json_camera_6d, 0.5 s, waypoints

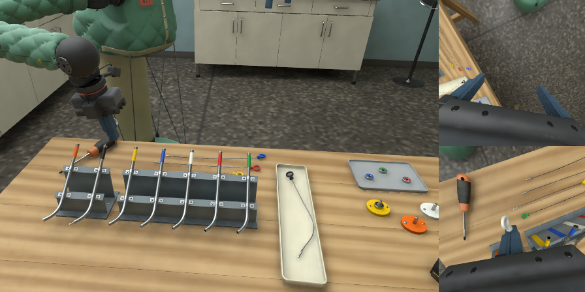R -268 -29 846, 17 78 60, 97 -3 -23, 0. L 188 -457 1057, -2 84 54, 62 -42 67, 110. Camera 568, 2 -84 -54
{"right": {"position": [-0.268, -0.029, 0.846], "rotation": [0.164, -0.624, 0.764, 0.972, -0.032, -0.235], "gripper": 0.000}, "left": {"position": [0.188, -0.457, 1.057], "rotation": [-0.786, -0.351, 0.509, 0.618, -0.416, 0.667], "gripper": 0.110}}

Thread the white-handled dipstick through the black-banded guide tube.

{"right": {"position": [-0.272, -0.019, 0.823], "rotation": [0.120, -0.773, 0.623, 0.972, -0.037, -0.232], "gripper": 0.000}, "left": {"position": [0.187, -0.457, 1.057], "rotation": [-0.786, -0.350, 0.509, 0.618, -0.416, 0.667], "gripper": 0.110}}
